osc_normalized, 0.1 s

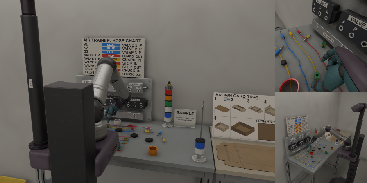R 677 145 67, -24 36 -90, 84 55 -1, 41, tips 15 9 125, 15 85 125, 7 44 74, -10 40 66, -21 39 59. Base. Camera -801 -381 641, 95 20 -24, 21 -98 1

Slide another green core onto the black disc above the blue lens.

[0.002, -0.001, -0.024, 0.000, 0.000, 0.000, 0.26, 0.000, 0.009, 0.000, 0.000, -0.016, 0.000, 0.000, 0.000, 0.000, 0.000, 0.000, 0.000, 0.000, 0.000, 0.000, 0.000, 0.000, 0.000]
